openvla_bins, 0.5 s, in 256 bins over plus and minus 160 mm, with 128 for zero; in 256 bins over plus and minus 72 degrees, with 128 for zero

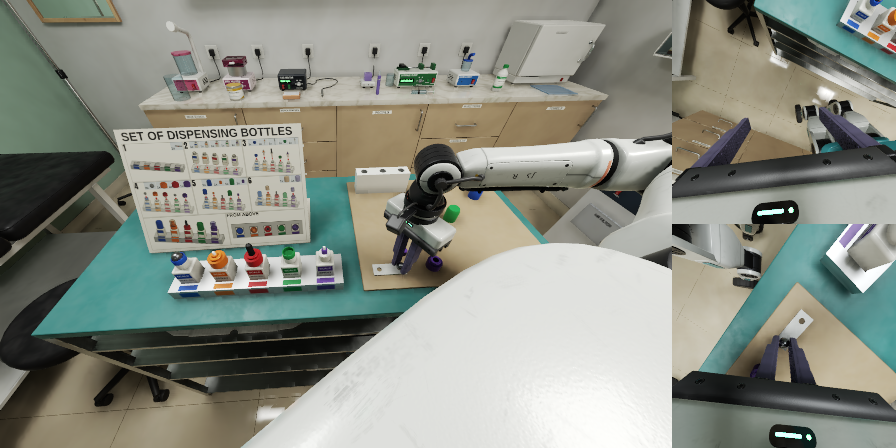R 156 95 533, 0 70 72, -57 -59 57, 19. L -404 198 130, 0 69 72, 81 -42 41, 128. Base. Head -36 46. Camera 481, 0 -69 -72

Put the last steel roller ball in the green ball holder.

79 97 91 127 119 119 31 128 128 128 128 128 128 255 128 128 128 128 128
